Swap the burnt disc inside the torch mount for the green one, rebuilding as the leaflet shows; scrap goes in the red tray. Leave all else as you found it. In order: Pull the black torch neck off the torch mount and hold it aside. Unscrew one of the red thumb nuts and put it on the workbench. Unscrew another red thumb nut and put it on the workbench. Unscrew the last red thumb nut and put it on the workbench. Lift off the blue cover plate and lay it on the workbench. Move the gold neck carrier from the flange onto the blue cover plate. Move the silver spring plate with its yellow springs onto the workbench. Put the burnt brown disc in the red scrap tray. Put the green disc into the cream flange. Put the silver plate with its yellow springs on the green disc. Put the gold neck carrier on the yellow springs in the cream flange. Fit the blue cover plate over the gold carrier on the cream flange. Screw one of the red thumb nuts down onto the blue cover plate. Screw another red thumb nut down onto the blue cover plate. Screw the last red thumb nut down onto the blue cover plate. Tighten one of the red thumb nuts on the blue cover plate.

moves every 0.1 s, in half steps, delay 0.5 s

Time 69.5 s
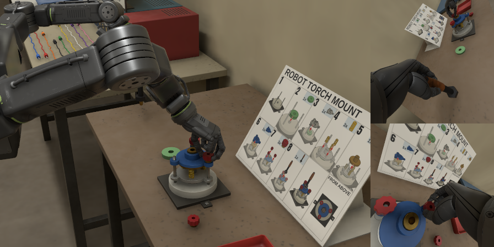C527 R511647494501600499599499485018t518525603i519557606m503555605r492536547l482535542e474563434 L460629599500600500410500543015t513476605i518447606m503450605r490455602l477454592e366589614

R492508494502450501500
R492506494502450501500t502520492e494516461
R492508494500450503500e496526462
R492508494500452503500
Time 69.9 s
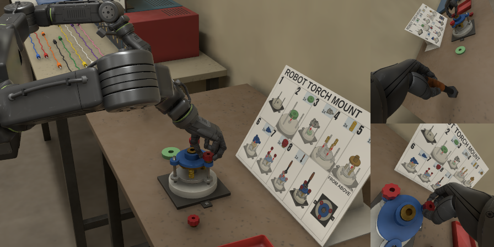C527 R511647494501600499599499514018t518525603i522557606m504556605r492536547l482535542e475570423 L460629599500600500410500543015t513476605i518447606m503450605r490455602l477454592e366589614

R492508494499452502500
R494508495499452502500t502520492m500484493e497514480
R494508495499452502500e499520482
R496508495502452501500
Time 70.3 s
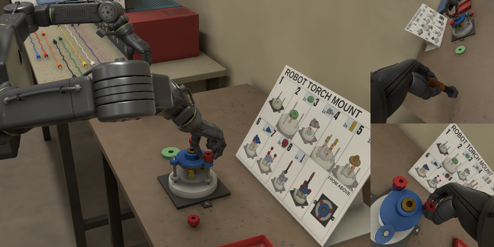C527 R511647494501600500591499542018t517526603i522557606m505556605r492536547l482535542e474571416 L460630600500600500410500543015t513476605i518447606m503450605r490455602l477454592e366589614

R495508496502450501500
R497508498500450500500
R496508499500452500500
R496506499500454500500t502521492
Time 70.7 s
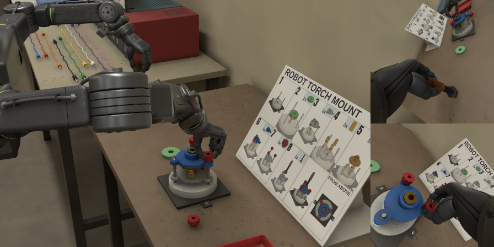C527 R512647494500600500575500567018t518525603i521557606m505556605r492536547l482535542e473573411 L460630600500600500410500543015t513476605i518447606m503450605r490455602l477454592e366590614

R497506498500468500500
hold
hold
hold
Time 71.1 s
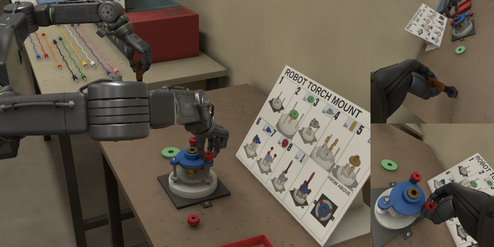C527 R512647494500600501552499585018t519525603i521557606m505555605r492536547l482535542e472576409 L460629600500600500410500543015t513476605i518447606m503450605r490455602l477454592e366589614

Rt501523491m499488495
hold
hold
R495506496t500512497i498491498m501494498
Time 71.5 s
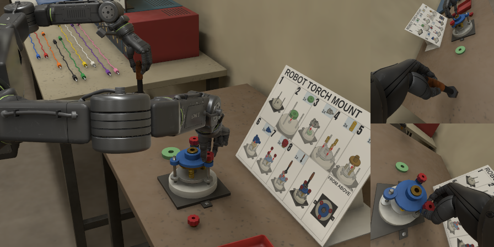C527 R512647494500600501534499594018t521524603i521556606m505553604r492536547l482535542e473580409 L460630600500600500410500543015t513476605i518447606m503450605r490455602l477454592e366589614

R496504499t500499500i501500500m501500500
Ri500501500m501502500
R494500501499500502500t500499500i500502500m501502500
R496480499500510500500t500499500i500502500m501503500
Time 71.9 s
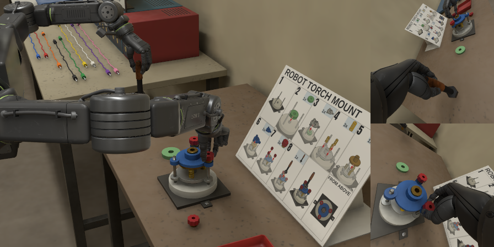C527 R512647494500600501533499594017t521524603i521555606m503552604r492536547l482535542e473580409 L460629600500600500410500543015t513476605i518447606m503450605r490455602l477454592e366589614

R497462498500520500500t500498500i500503500m500502500
R497464498500528500500t497492500i500509499m500509500r500500502l500499503
R497480498500528500500t494490501m500510501r500499503e496464509
R498494499500520500500t494493501i499506500r500498506l501498505
Rt495498501i499502500m501503500l501499502
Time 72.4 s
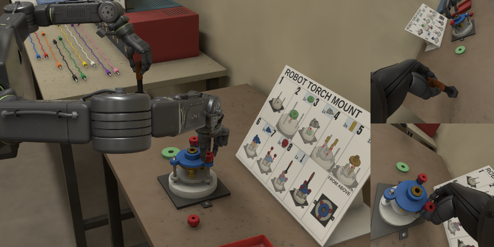C527 R512648494500600500533500594022t521521603i521557606m504555605r492536547l482535542e473580409 L460630600500600500410500543015t513476605i518447606m503450605r490455602l477454592e366589614

Rt497500500m501501500r500500503l500500501
Rr500500502l500500501
Rt499500500r500500502
R498500496500504500500t499502500i500498500m500498500r500500502l501500503
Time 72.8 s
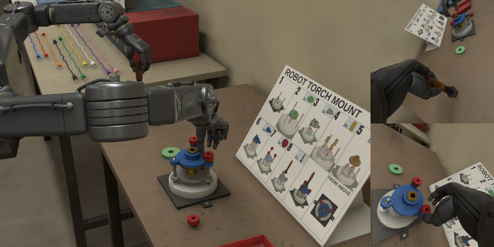C527 R512643494500600500546500589037t518514604i521565605m504563605r492535549l481534544e472574409 L460629600500600500410500543015t513476605i518447606m503450605r490455602l477454592e366589614

R498500496498528499500t500508499i500496499m500496499r500500501e501496506
R496502495498554499500t500502500i500498500m500498500r500500501l500500502e503498510
R497502498498582499500t500509499i500495500m500495499r500500499l500499500
R498502499501600498500t499498500i500500501m500501500r500500501l500499500
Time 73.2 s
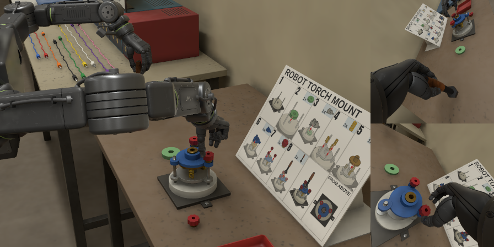C527 R512642495500600500550500587042t513512604i520567605m505566605r492534554l482533547e472573410 L460629600500600500410500543015t513476605i518447606m503450605r490455602l477454592e366589614

R500504500501612498500i500501500
R500508500501618498500t500495501r500500501e519498579
R498512499500618497500l500501500e518490597
R498514499500614497500e510476612
